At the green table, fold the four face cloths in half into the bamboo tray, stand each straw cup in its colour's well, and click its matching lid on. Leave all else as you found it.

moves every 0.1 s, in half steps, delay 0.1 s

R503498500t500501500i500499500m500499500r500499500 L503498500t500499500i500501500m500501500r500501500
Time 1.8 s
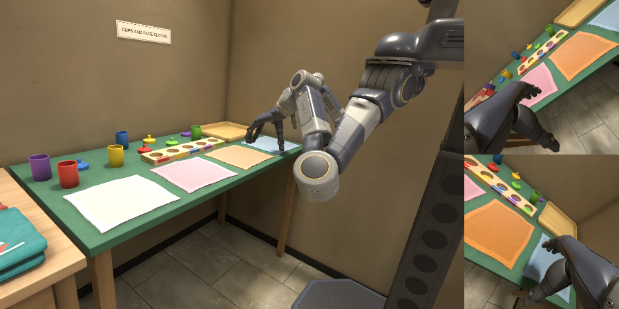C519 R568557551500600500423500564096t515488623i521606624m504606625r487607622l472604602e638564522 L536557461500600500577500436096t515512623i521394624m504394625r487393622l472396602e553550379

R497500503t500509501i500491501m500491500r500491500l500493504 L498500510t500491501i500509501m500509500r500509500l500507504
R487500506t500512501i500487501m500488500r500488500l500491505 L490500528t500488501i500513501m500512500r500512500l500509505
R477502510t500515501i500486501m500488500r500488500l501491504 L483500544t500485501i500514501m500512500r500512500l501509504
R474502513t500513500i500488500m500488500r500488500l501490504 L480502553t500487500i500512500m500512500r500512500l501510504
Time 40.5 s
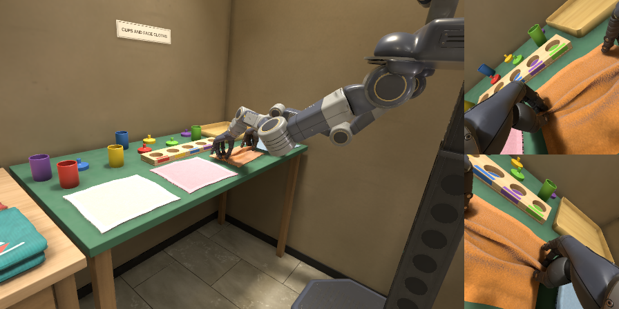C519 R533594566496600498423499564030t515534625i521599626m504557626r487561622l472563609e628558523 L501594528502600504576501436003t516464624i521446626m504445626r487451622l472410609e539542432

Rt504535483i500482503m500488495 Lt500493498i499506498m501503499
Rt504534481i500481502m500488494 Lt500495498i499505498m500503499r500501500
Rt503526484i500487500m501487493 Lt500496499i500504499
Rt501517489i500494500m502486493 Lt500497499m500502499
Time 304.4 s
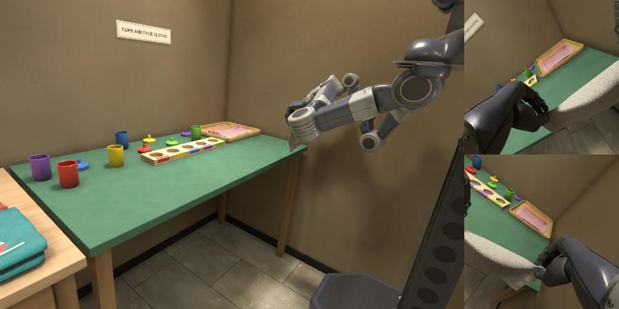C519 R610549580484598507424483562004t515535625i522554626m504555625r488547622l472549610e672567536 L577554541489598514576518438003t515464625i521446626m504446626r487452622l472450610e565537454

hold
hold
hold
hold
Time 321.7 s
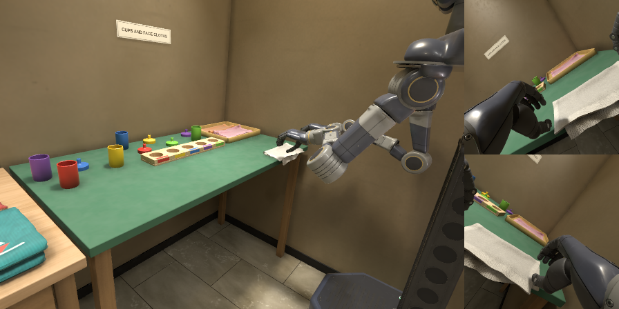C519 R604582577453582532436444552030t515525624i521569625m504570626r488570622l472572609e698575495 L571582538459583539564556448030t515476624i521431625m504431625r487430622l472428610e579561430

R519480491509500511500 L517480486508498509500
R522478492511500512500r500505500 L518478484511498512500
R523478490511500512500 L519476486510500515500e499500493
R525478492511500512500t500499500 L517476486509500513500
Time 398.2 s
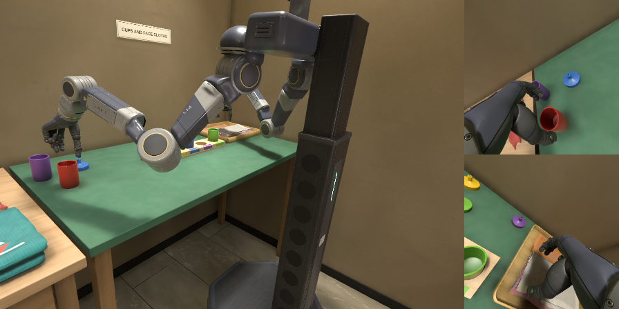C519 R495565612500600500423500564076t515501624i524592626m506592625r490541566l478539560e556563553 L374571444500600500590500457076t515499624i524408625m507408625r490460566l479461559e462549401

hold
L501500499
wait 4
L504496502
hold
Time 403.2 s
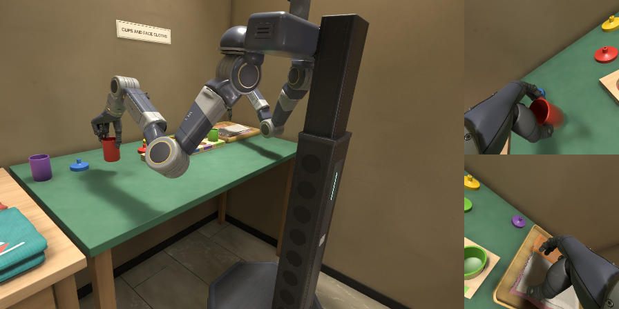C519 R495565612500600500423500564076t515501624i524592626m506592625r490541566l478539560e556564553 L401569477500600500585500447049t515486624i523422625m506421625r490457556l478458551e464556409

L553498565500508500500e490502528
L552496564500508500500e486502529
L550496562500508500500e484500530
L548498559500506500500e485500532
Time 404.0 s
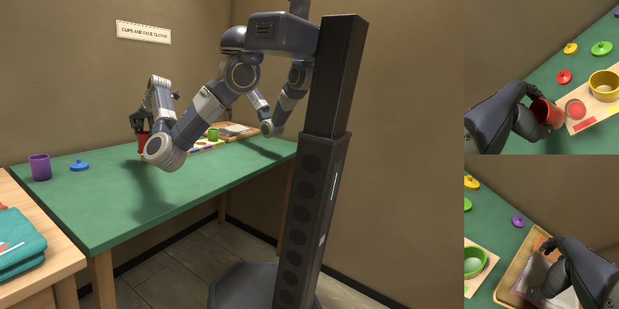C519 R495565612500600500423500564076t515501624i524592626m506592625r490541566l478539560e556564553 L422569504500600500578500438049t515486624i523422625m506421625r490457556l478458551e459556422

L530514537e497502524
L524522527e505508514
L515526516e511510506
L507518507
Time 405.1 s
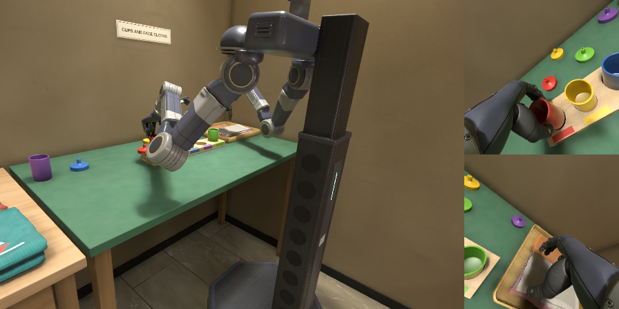C519 R495565612500600500423500564076t515501624i524592626m506592625r490541566l478539560e556563553 L428575512500600500577500436049t515486624i523422625m506421625r490457556l478458551e460558426

hold
hold
L501502499
L501506499
L502510496
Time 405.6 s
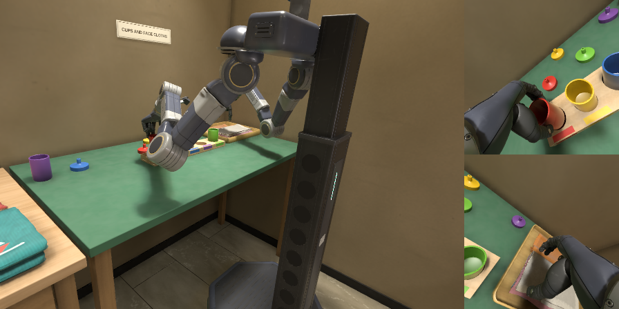C519 R495565612500600500423500564076t515501624i524592626m506592625r490541566l478539560e556563553 L428576512500600500577500436049t515486624i523422625m506421625r490457556l478458551e461558425

L502512496
L501512499
L503512500
L501512499
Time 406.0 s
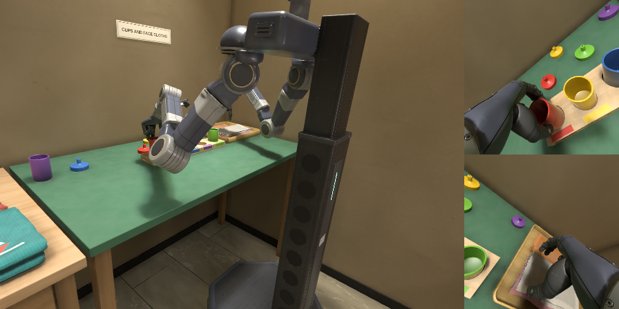C519 R495565612500600500423500564076t515501624i524592626m506592625r490541566l478539560e556563553 L428578512500600500577500436049t515486624i523422625m506421625r490457556l478458551e462559425

L501512499
L501510499
L501508499
hold
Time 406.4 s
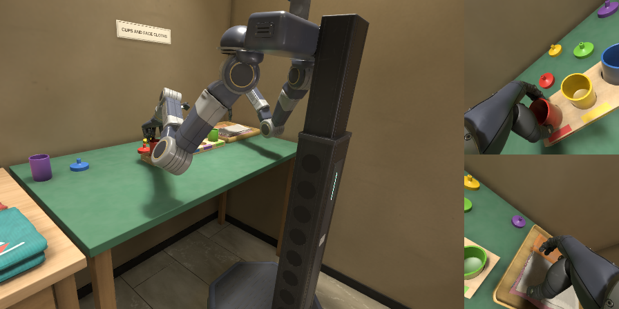C519 R495565612500600500423500564076t515501624i524592626m506592625r490541566l478539560e556563553 L428581512500600500577500436049t515486624i523422625m506421625r490457556l478458551e464561424

hold
Lt500489499i500505500m500506499
Lt500496500i500502500m500502500
Lt500501500i500499500m500499500
Lt500502500i500498500m500498500
Lt500503500i500497500m500497500
Lt500504500i500496500m500496500
Lt500511500i500488500m500489500r500502504l500502503
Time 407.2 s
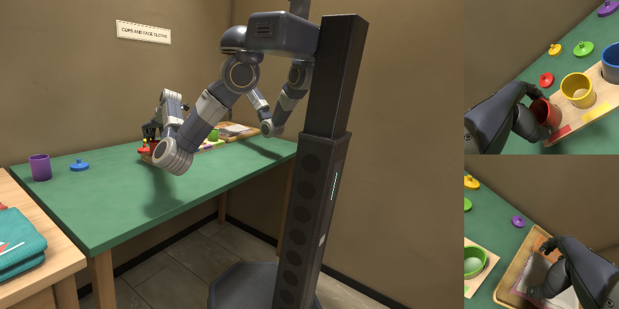C519 R495565612500600500423500564076t515501624i524592626m506592625r490541566l478539560e556563553 L428581512500600500577500436054t515488624i524420625m506419625r490457556l478458551e464561424

Ll500501503
Lr500502507l501502505
Lt500502500l500501503
Lr500500504
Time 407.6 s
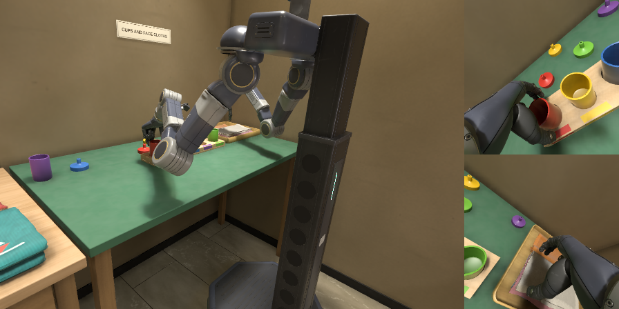C519 R495565612500600500423500564076t515501624i524592626m506592625r490541566l478539560e556563553 L428582512500600500577500436075t515498624i524408625m506408625r490459560l478460554e464561424

Lr500500502l500500502
Lr500500502
Lr500500502
Ll501500502
L501496499
L500480497
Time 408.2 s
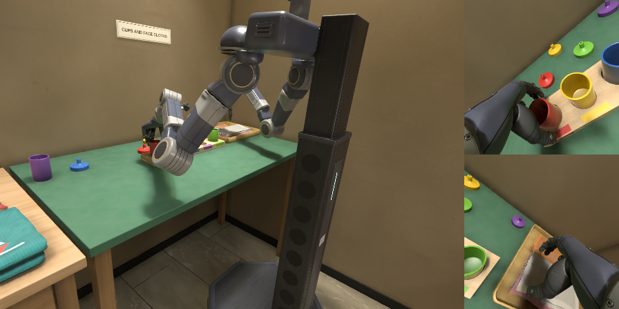C519 R495565612500600500423500564076t515501624i524592626m506592625r490541566l478539560e556563553 L428582512500600500577500436076t515499624i524408625m506408625r490460566l478460558e464561424

L499462499l500501501
L499454499
L496456496e471478504
L481462485e475478496
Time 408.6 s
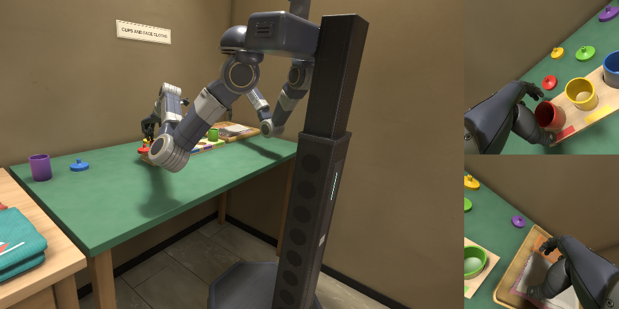C519 R495565612500600500423500564076t515501624i524592626m506592625r490541566l478539560e556563553 L427575512500600500577500436076t515499624i524408625m506408625r490460566l479461560e461559426

L468466473500498500500e481482490
L454474463500494500500e487486482
L444482459500494500500e491486478
L440488454500494500500e496490477
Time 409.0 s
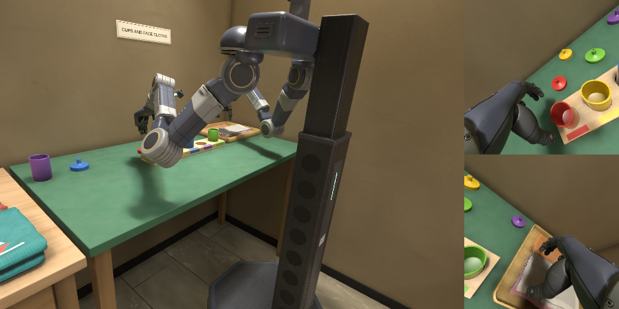C519 R495565612500600500423500564076t515501624i524592626m506592625r490541566l478539560e556564553 L420568507500600500578500438076t515499624i524408625m506408625r490460566l479461560e456555423

L440494454500492500500e497492479
L440496454500492500500e495492480
L436496452501490501500e495490480
L432498451501490501500
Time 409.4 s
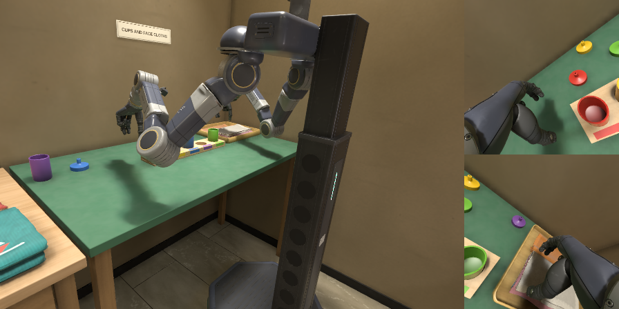C519 R495565612500600500423500564076t515501624i524592626m506592625r490541566l478539560e556564553 L405566496500600500582500443076t515499624i524408625m506408625r490460566l479461560e455552417

L434498449500490500500
L432496448500490500500
L431498449500490500500
L429498448499488501500e485478489
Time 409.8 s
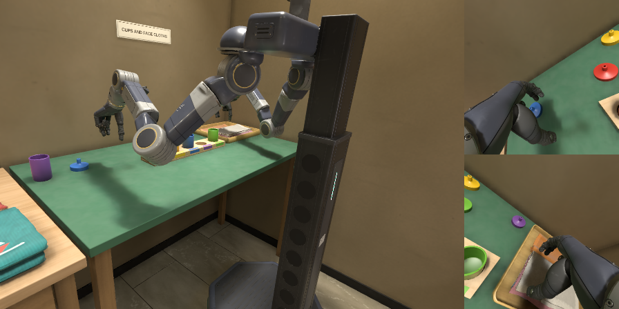C519 R495565612500600500423500564076t515501624i524592626m506592625r490541566l478539560e556564553 L389566484501600500586500449076t515499624i524408625m506408625r490460566l479461560e454549415

L432498448500488503500e485476489
L434496449501490501500
L435496451500490500500
L436498452499492501500
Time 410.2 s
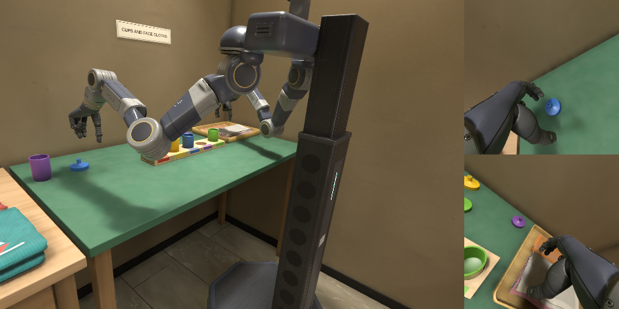C519 R495565612500600500423500564076t515501624i524592626m506592625r490541566l478539560e556564553 L375566474500600500590500456076t515499624i524408625m506408625r490460566l479461560e451545413

L440498454500492503500
L443500454501492501500
L446502457500492500500
L448504460499494501500
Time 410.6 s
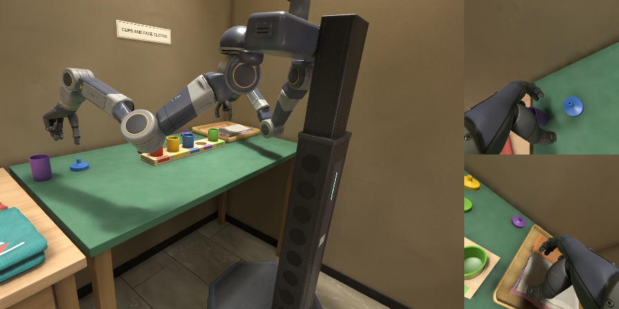C519 R495565612500600500423500564076t515501624i524592626m506592625r490541566l478539560e556564553 L361566464500600500592500461076t515499624i524408625m506408625r490460566l479461560e447540413

L453506462500494503500e483474505
L461510468
L468512473
L476520479500498500500
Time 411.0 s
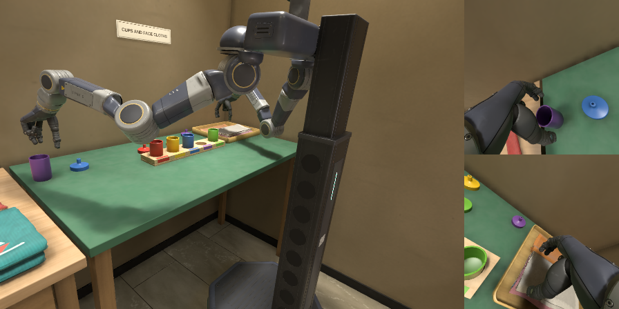C519 R495565612500600500423500564076t515501624i524592626m506592625r490541566l478539560e556564553 L349568455500600500594500465076t515499624i524408625m506408625r490460566l479461560e443534415

L483524483
L492516491
hold
hold
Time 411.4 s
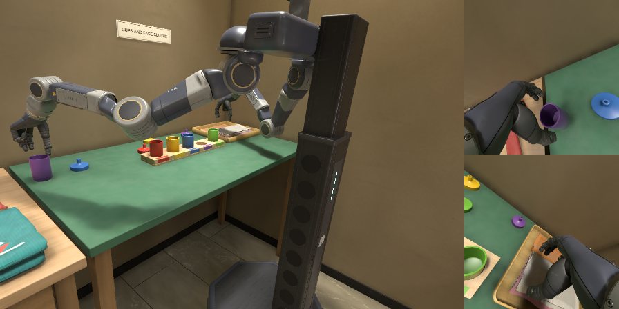C519 R495565612500600500423500564076t515501624i524592626m506592625r490541566l478539560e556564553 L346573452501600500594499466076t515499624i524408625m506408625r490460566l479461560e442533417

hold
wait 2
L504498502
hold
hold
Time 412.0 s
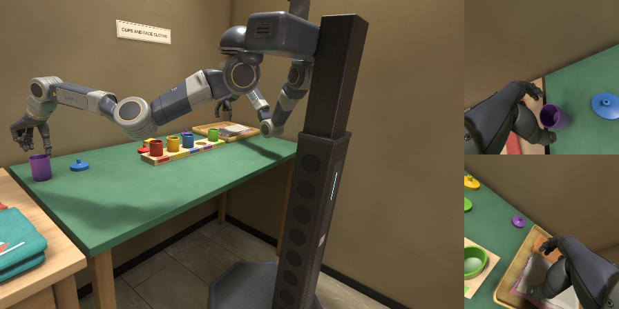C519 R495565612500600500423500564076t515501624i524592626m506592625r490541566l478539560e556564553 L346572452500600500594500466076t515499624i524408625m506408625r490460566l479461560e443533417

hold
L503506500
L503516500
L503522500
L501524501
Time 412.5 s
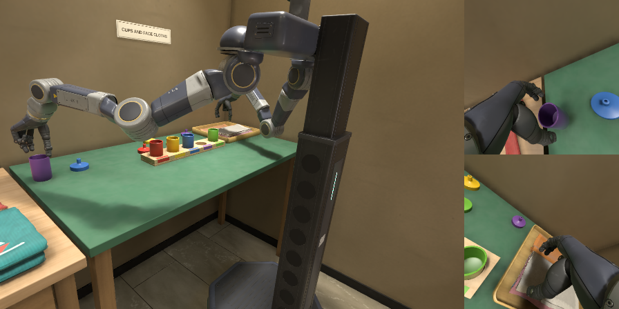C519 R495565612500600500423500564076t515501624i524592626m506592625r490541566l478539560e556564553 L346574452500600500594500466076t515499624i524408625m506408625r490460566l479461560e443534417

L501526501
L503526500
L503524500
L503518500
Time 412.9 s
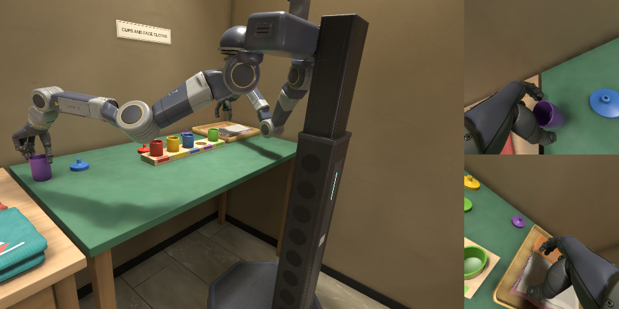C519 R495565612500600500423500564076t515501624i524592626m506592625r490541566l478539560e556564553 L346581452500600500594500466076t515499624i524408625m506408625r490460566l479461560e444537418

L503508500
hold
hold
Lt500496500i500504500m500504500
Lt500488500i500512500m500512500
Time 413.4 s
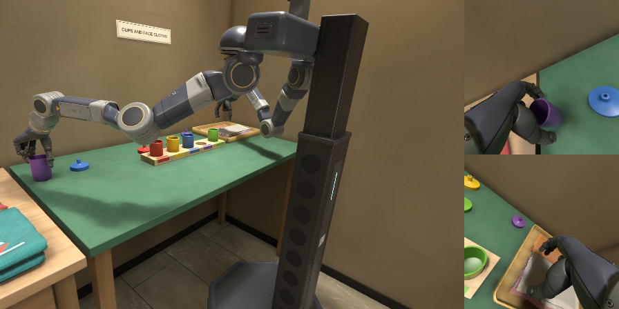C519 R495565612500600500423500564076t515501624i524592626m506592625r490541566l478539560e556564553 L346583453500600500594500466076t515499624i524408625m506408625r490460566l479461560e444537419

Li500512500m500512500
Lt500489500i500512500m500512500
Lt500491500i500505500m500505500
Lt500502500i500505500m500501500
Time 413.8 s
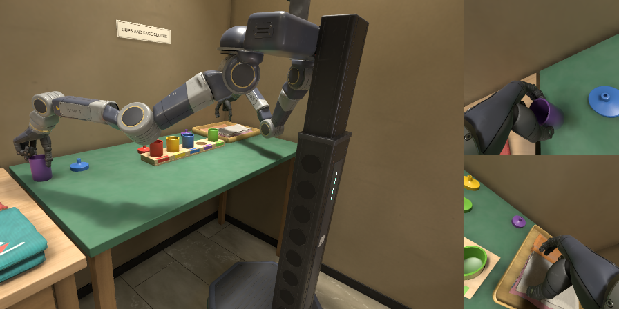C519 R495565612500600500423500564076t515501624i524592626m506592625r490541566l478539560e556564553 L346583453500600500594500466052t515488625i524421625m506420626r490460566l479461560e444537419

Lt501497500i500501500m500502499l500500499
Lt501491499i499504499m500505498r500500497l501500497
Lt501484498i499505499m500507498
Lt501486498r500500497l501499497
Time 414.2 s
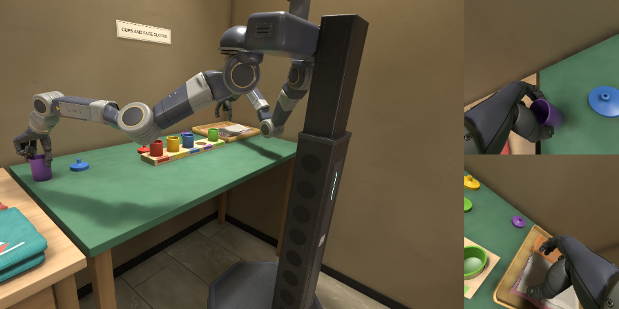C519 R495565612500600500423500564076t515501624i524592626m506592625r490541566l478539560e556564553 L346583453500600500594500466049t515487625i524423625m506422625r490460564l479461558e444537419

Lt501485498i500508499m500509499r500500497l501499497
Lr500500497
Lr500500497l500500498
L503494500t500485498i499507499r500500497l500500498
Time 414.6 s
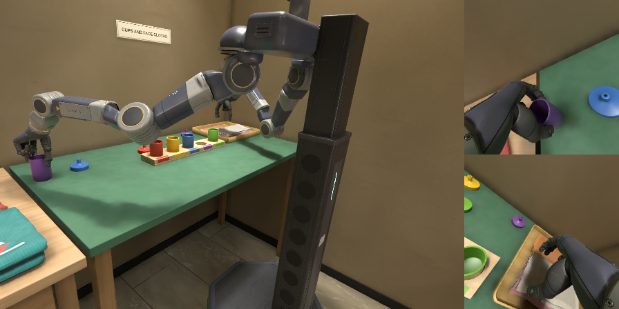C519 R495565612500600500423500564076t515501624i524592626m506592625r490541566l478539560e556564553 L346583453500600500594500466048t515486624i524424625m506422626r490460561l479460555e444537419

L506480500
L507462502r500499498l500499498
L510456505
L514460509
